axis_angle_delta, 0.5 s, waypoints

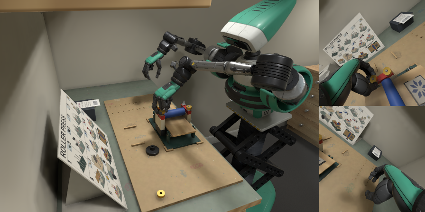R 456 -309 986, 0 0 -100, 100 -1 0, 32, tips 15 24 124, 24 71 125, 6 71 125, -10 41 66, -21 39 59. L 522 3 949, 0 0 -100, -100 -3 0, 16, tips 16 -31 124, 23 -63 125, 6 -61 124, -10 -43 56, -22 -42 51. Base. Camera 831 767 1415, -32 -82 -47, -93 36 1

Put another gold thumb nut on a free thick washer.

right position: 0.0 0.0 0.0; rotation: -0.68 0.71 -0.19 0.1; thumb: 0.0 0.0 0.0; index: 0.0 0.0 0.0; middle: -0.1 0.1 0.0; little: 0.0 0.0 0.0
left position: 0.0 0.0 -0.1; rotation: 0.00 0.00 -1.00 56.3; gripper: 0.2; thumb: -0.1 -1.6 -0.5; index: -0.1 1.0 -0.3; middle: 0.0 0.6 -0.2; ring: 0.0 0.0 0.0; little: 0.0 0.0 0.0
